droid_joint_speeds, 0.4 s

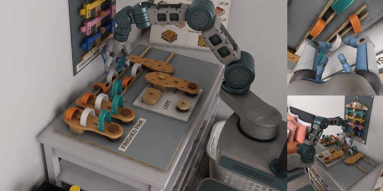R joints 36 -50 35 75 13 55 -3, 715 -20 92, 27 -7 -96, 96 10 26, 34, tips 0 -27 158, 47 0 157, 0 26 157, -47 0 158. Torso joints 501. Base. Camera 37 1078 876, 34 -73 -59, -88 -47 6

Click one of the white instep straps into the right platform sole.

[0.02, -0.02, 0.06, 0.06, -0.04, -0.12, 0.04, 0.79, 0.000, 0.000, 0.000, 0.000, 0.000, 0.000, 0.000, 0.000, 0.000, 0.000, 0.000, 0.000, 0.000, 0.000, 0.000, 0.000]
